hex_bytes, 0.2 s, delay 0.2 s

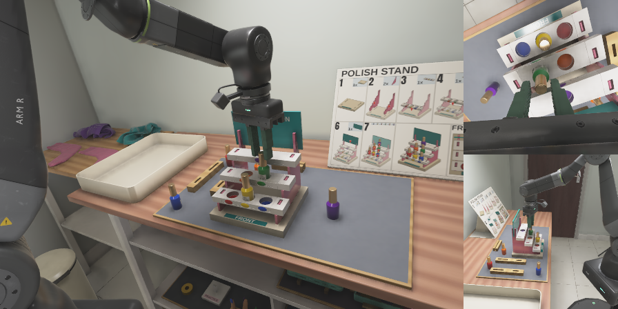R 26 268 579, 0 100 0, -66 0 75, 27. Base. Camera 436, -7 41 91, 99 16 0

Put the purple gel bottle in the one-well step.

7B876D6B98017FBA74C03800800800
